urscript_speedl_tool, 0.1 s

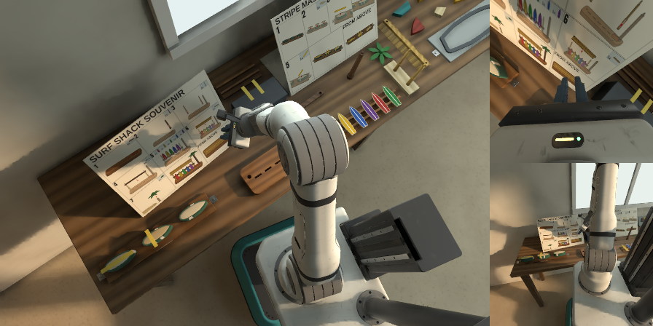R -68 1042 418, -51 84 17, 12 -13 99, 13. Base. Camera 1184, -1 96 30, 100 1 0

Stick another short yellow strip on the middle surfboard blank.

speedl(in_tool([-0.054, 0.137, -0.019, -0.32, 0.05, 0.65]), a=5)
rq_move(216)
set_base([0.000, 0.000, 0.00])
